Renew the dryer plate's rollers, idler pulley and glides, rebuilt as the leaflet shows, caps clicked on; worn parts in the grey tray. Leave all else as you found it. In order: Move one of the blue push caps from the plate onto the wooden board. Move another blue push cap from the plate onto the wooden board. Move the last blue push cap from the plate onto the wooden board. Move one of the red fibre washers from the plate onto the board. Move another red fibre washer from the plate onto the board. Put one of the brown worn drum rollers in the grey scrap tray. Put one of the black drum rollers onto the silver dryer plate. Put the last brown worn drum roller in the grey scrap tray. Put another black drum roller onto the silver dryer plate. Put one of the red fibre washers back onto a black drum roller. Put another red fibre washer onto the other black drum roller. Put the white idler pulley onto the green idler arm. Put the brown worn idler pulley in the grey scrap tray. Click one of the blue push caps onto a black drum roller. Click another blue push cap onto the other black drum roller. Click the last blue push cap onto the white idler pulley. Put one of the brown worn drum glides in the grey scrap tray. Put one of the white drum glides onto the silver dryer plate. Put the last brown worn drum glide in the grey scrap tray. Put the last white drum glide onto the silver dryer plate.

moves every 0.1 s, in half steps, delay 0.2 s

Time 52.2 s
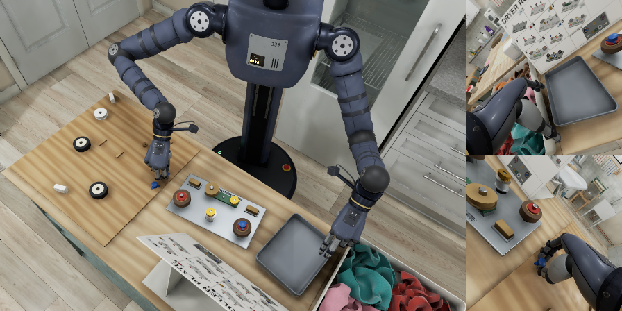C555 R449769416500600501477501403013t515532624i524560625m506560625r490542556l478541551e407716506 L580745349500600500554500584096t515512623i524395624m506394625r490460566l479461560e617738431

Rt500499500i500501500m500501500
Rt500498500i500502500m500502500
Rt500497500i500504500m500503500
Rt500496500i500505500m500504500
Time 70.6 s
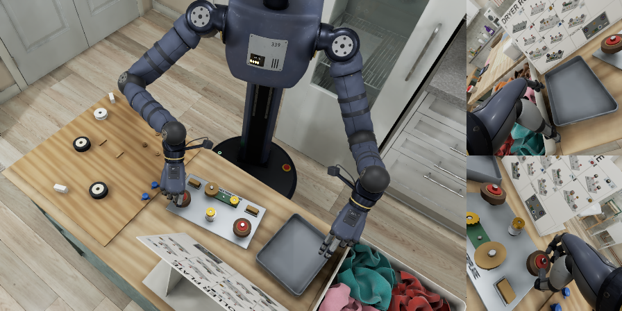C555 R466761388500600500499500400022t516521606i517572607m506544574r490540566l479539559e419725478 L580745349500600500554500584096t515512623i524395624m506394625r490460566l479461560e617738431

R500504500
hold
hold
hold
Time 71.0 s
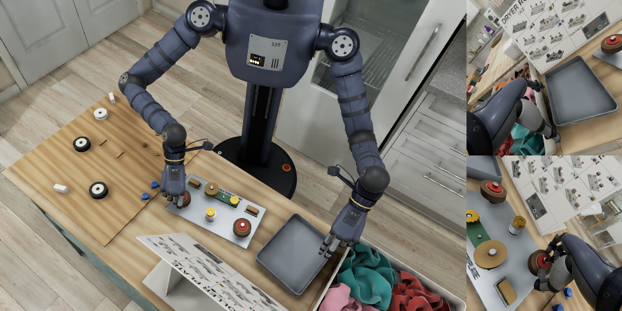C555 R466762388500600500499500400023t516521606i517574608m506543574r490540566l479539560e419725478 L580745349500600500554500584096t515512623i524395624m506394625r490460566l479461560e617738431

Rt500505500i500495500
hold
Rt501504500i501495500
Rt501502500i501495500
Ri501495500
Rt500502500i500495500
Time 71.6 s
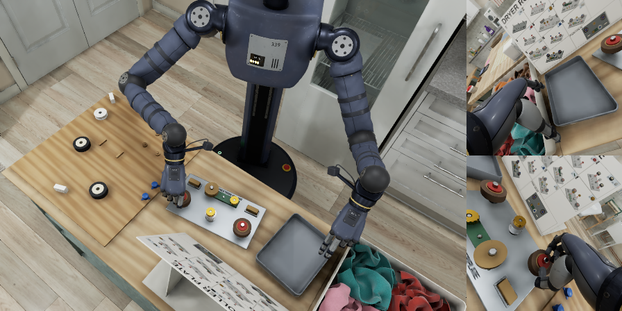C555 R466762388500600500499500400016t517525606i517569608m506543574r490540566l479539560e419725478 L580745349500600500554500584096t515512623i524395624m506394625r490460566l479461560e617738431

Rt499500500i500499500
Rt500501499i500498499m500500499r500500499l500500499
Rt500503498i501496498m500500497r500500497l500500497
Rl501500497
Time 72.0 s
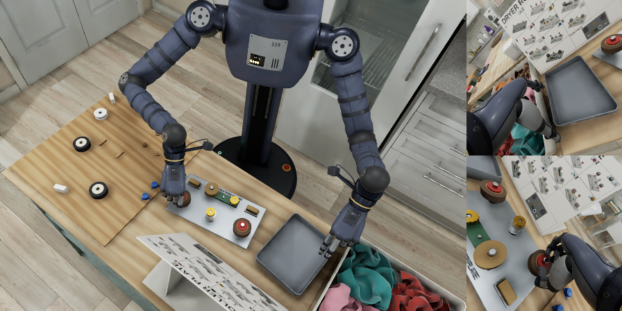C555 R466762388500600500499500400014t517525607i517566608m506543574r490540566l479539560e419725478 L580745349500600500554500584096t515512623i524395624m506394625r490460566l479461560e617738431

R500496500t500504499i500495498m500500497r500500497
R500490500m501500497r500500497l501501498
R500482500t500503499i501495498m501500497l500500498
R500474500m500500497r500500497l500500498
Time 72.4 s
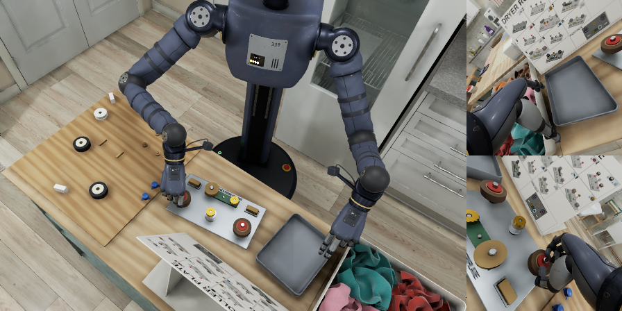C555 R466761388500600500499500400014t517526607i517566608m506543571r490540563l479539557e419725478 L580745349500600500554500584096t515512623i524395624m506394625r490460566l479461560e617738431

R499468502m500500497r500500497l500500498
R497462505500498500500
R491458518502494501500m500501498r500501498l500501498
R482458535502488501500
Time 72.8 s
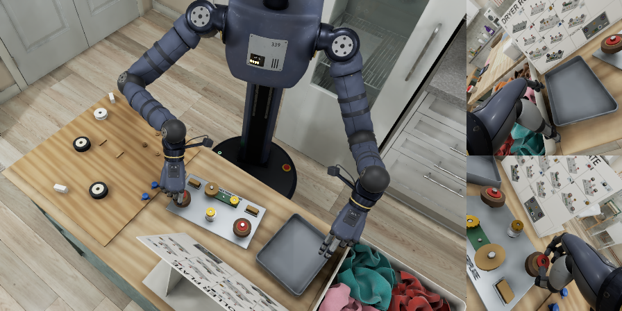C555 R466756389500600500499500400014t517526607i518566608m506543567r490540559l479540554e418723477 L580745349500600500554500584096t515512623i524395624m506394625r490460566l479461560e617738431

R472468552500480500500
R463484569500470500500m500500499r499502499l500501499
R456496579500466500500
R455506583501466498500
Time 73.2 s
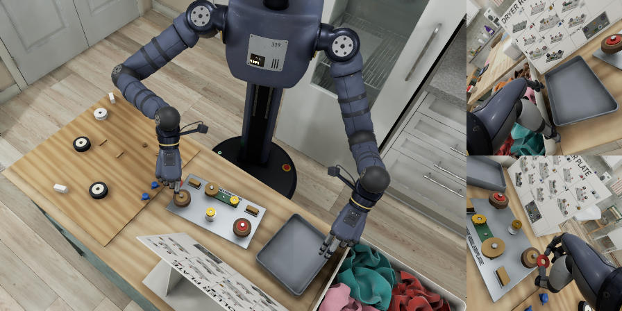C555 R461748397500600500511500401014t517526607i518566608m506544565r490541558l479540552e410716487 L580745349500600500554500584096t515512623i524395624m506394625r490460566l479461560e617738431

R457514584501464498500
R457520584501464498500
R456522581500464500500
R457524577500464500500
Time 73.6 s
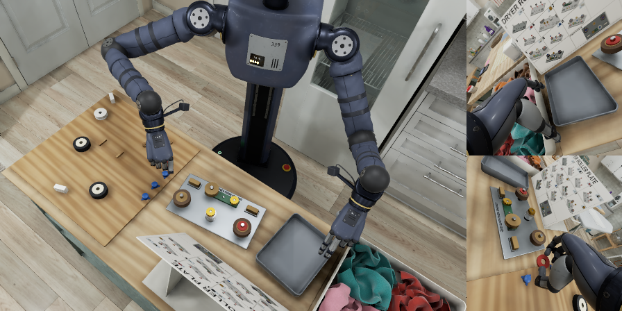C555 R452750415500600500536500407014t517526607i518566608m506544565r490542557l478541552e402702509 L579745349500600500554500584096t515512623i524395624m506394625r490460566l479461560e617738431

R460526572502468499500
R464526565502474499500
R472528551500480500500
R481534534500486500500
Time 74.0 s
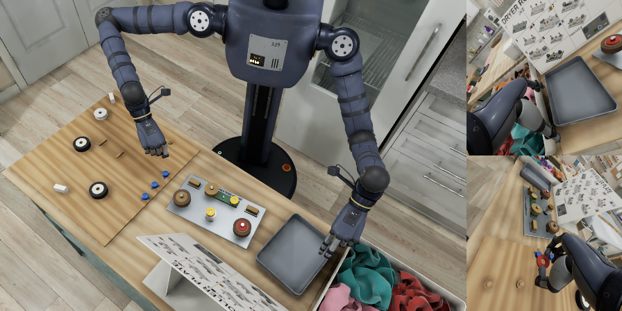C555 R443755431500600500558500418014t517526607i518566608m506544565r490542557l478541552e400686522 L579745349500600500554500584096t515512623i524395624m506394625r490460566l479461560e617738431

R490532520502492501500
R496520507
R499508502
hold
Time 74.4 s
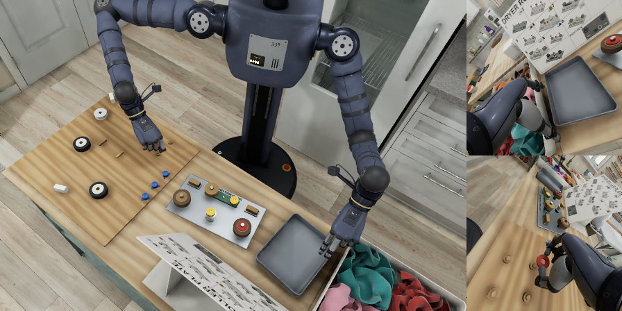C555 R440761438500600500565500424014t517526607i518566608m506544565r490542557l478541552e400683524 L579745349500600500554500584096t515512623i524395624m506394625r490460566l479461560e617738431

hold
hold
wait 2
R500514500501500498500
R500526500501500496500
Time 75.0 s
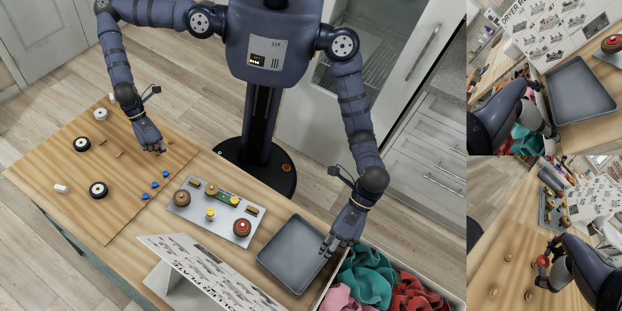C555 R440762438500600500565501424014t517526607i518566608m506544565r490542557l478541552e400683524 L579745349500600500554500584096t515512623i524395624m506394625r490460566l479461560e617738431

R499530502
R499526502501500498500
R500520500
R502516501
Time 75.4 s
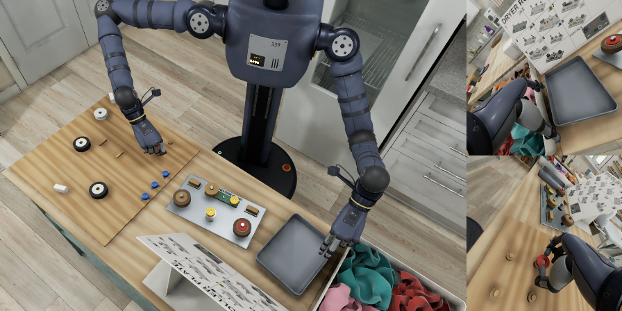C555 R440767438502600501565500424014t517526607i518566608m506544565r490542557l478541552e400687523 L579745349500600500554500584096t515512623i524395624m506394625r490460566l479461560e617738431

R502514501
R500512500
R500508500
hold
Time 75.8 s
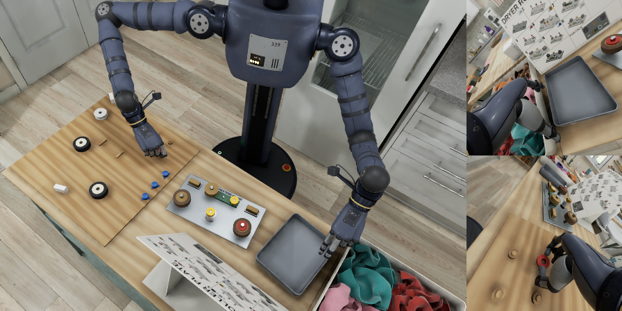C555 R440770438502600501565500424014t517526607i518566608m506544565r490542557l478541552e400689522 L580745349500600500554500584096t515512623i524395624m506394625r490460566l479461560e617738431

hold
hold
Rt500502499i500498500
Rt500500499i500499500
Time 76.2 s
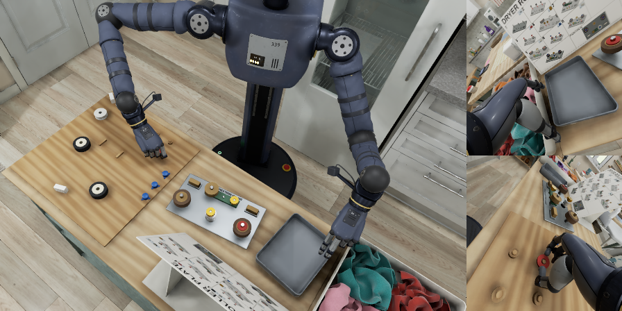C555 R440771438502600501565500424014t517526607i518566608m506544565r490542557l478541552e400689522 L579745349500600500554500584096t515512623i524395624m506394625r490460566l479461560e617738431

Rt500498500i500502500
Rt500496500i500503499
Rt499495501i499505500m500500501
Rt499495500i499507500m500499505r500498503l501498502
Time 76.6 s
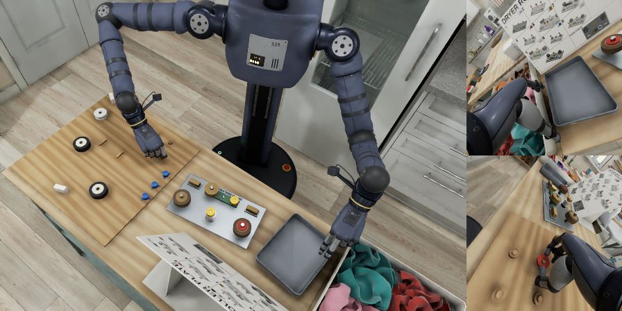C555 R440771438502600501565500424015t517525607i518567608m506544565r490542557l478541552e400689522 L579745349500600500554500584096t515512623i524395624m506394625r490460566l479461560e617738431

Rm500500506r500497504l501497503
Rm500500506r500499506l500498505
Rm500500505r500500505l500500504
hold
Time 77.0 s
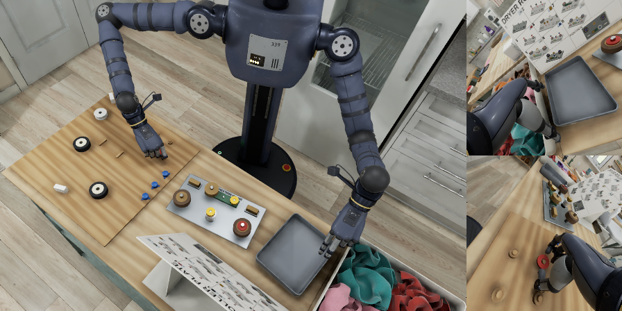C555 R440771438502600501565500424024t516520607i517574608m506544570r490540560l479539554e400689522 L579745349500600500554500584096t515512623i524395624m506394625r490460566l479461560e617738431

R501486498r500500502l501500502
R503464497m500500501r500500502
R511442489l500500502
R528426474500502500500
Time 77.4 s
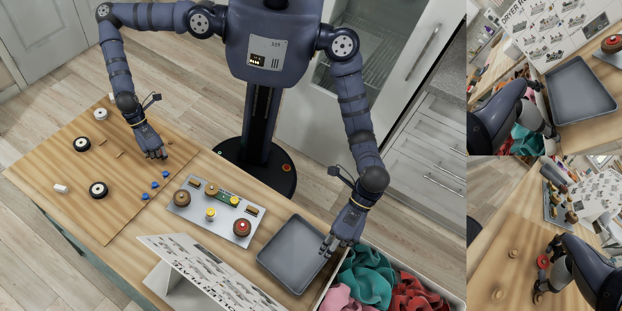C555 R440769438502600501565500424024t516519607i517575608m506543574r490540565l479539558e400687523 L579745349500600500554500584096t515512623i524395624m506394625r490460566l479461560e617738431

R544428458500504500500
R557442443500508500500
R566460433500510500500e508576432
R571470428499510502500e514580415
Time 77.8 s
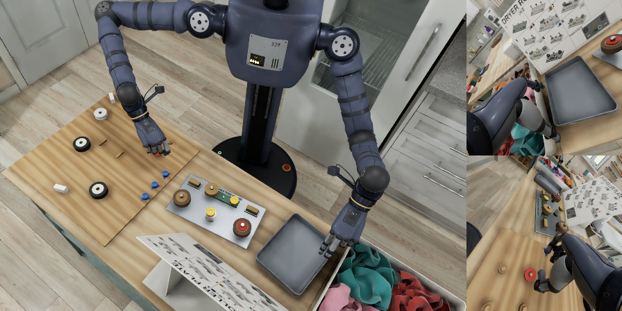C555 R447755431502600501563500422024t516519607i517575608m506543574r490540566l478539560e400693518 L580745349500600500554500584096t515512623i524395624m506394625r490460566l479461560e617738431

R573478428499510502500e523574405
R575484429500510500500
R575490429500510500500
R575494427498510501500
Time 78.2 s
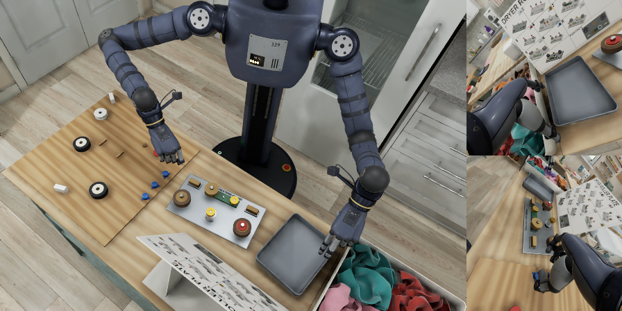C555 R462749416501600501557500418024t516519607i517575608m506543574r490540566l478539560e404709498 L579745349500600500554500584096t515512623i524395624m506394625r490460566l479461560e617738431

R575498427498510501500
R575500427499510502500
R573500426500510500500
R573500428498510499500
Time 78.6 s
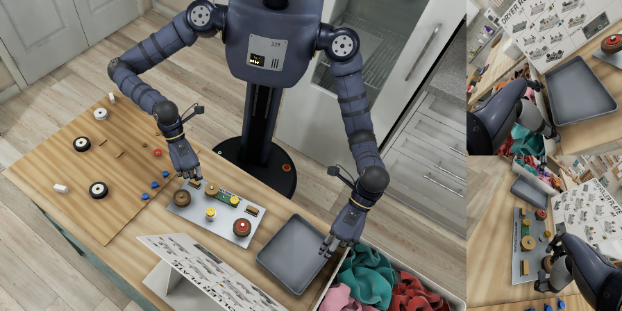C555 R478748400501600501550500414024t516519607i517575608m506543574r490540566l478539560e416718477 L579745349500600500554500584096t515512623i524395624m506394625r490460566l479461560e617738431

R573500428498510501500
R575498429498510501500
R575500429498510501500
R575500427498510499500
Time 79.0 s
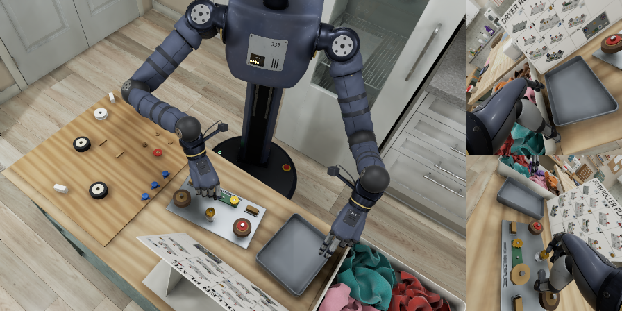C555 R493748384501600501544501410025t516519607i517575608m506543574r490540566l478539560e431722459 L579745349500600500554500584096t515512623i524395624m506394625r490460566l479461560e617738431

R573506428500510500500
R568516433498508501500
R553530448498506501500
R529538468498504499500e533504486
